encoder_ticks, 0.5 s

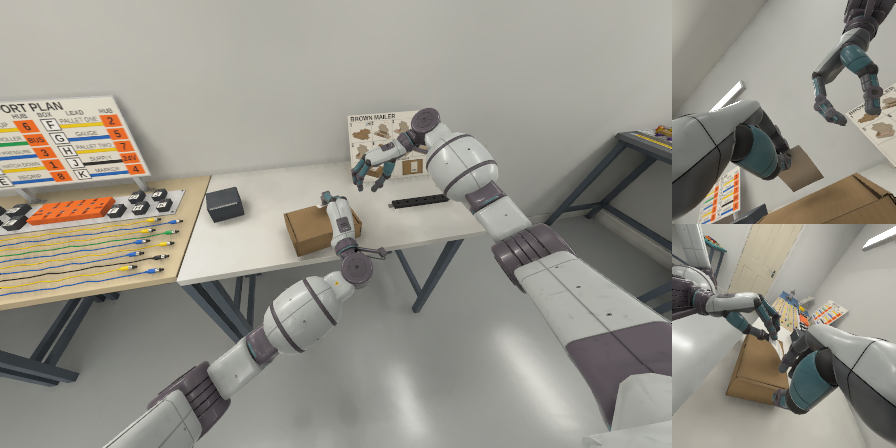R joints 73 32 -34 69 98 -90 -68, 800 -197 1025, 0 26 -97, -2 97 26, 31, tips 22 32 153, 30 84 155, 6 84 155. L joints 45 11 -58 101 -73 -75 80, 737 -58 1010, 90 23 -37, -35 -12 -93, 0, tips 21 -51 152, 28 -65 155, 6 -66 154. Torso joints 509. Base. Head -7 45. Camera 176 -10 1482, 70 -9 -71, -12 -99 0
2884,2415,1665,2830,3163,1024,1273,31,22,32,153,30,84,155,6,84,155,2563,2175,1384,3201,1214,1198,2958,0,21,-51,152,28,-65,155,6,-66,154,509,0,0,2048,1969,2560

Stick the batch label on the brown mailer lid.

2885,2415,1665,2830,3163,1024,1273,32,22,32,154,30,84,155,6,84,155,2537,2156,1403,3196,1291,1191,2921,0,25,-75,142,29,-45,146,7,-58,150,509,0,0,2048,1970,2560
